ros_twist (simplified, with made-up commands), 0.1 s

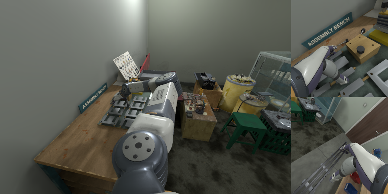R 625 1 275, 0 0 -100, 100 0 0, 96, tips 15 -12 123, 21 106 124, 4 106 125, -13 107 122, -28 104 102. L -26 883 27, 10 23 -97, 88 -48 -3, 96, tips 15 7 123, 24 -128 112, 4 -113 126, -13 -109 121, -35 -112 97. Base. Head 83 31. Camera 61 89 556, 10 85 -52, 99 -12 0

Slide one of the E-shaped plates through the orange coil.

right_twist: {linear: {x: 0.000, y: 0.000, z: 0.000}, angular: {x: 0.00, y: 0.00, z: 0.00}}
right_gripper: {position: 0.096}
right_thumb: {thumb_x: 0.000, thumb_y: 0.000, thumb_z: 0.000}
right_index: {index_x: 0.000, index_y: 0.000, index_z: 0.000}
right_middle: {middle_x: 0.000, middle_y: 0.000, middle_z: 0.000}
right_ring: {ring_x: 0.000, ring_y: 0.000, ring_z: 0.000}
right_little: {little_x: 0.000, little_y: 0.000, little_z: 0.000}
left_twist: {linear: {x: 0.000, y: 0.000, z: 0.000}, angular: {x: 0.00, y: 0.00, z: 0.00}}
left_gripper: {position: 0.096}
left_thumb: {thumb_x: 0.000, thumb_y: 0.000, thumb_z: 0.000}
left_index: {index_x: 0.000, index_y: 0.000, index_z: 0.000}
left_middle: {middle_x: 0.000, middle_y: 0.010, middle_z: 0.004}
left_ring: {ring_x: 0.003, ring_y: 0.011, ring_z: 0.001}
left_little: {little_x: 0.000, little_y: 0.000, little_z: 0.000}
cmd_vel: {linear: {x: 0.000, y: 0.000}, angular: {z: 0.00}}
head: {pan: 0.00, tilt: 0.00}
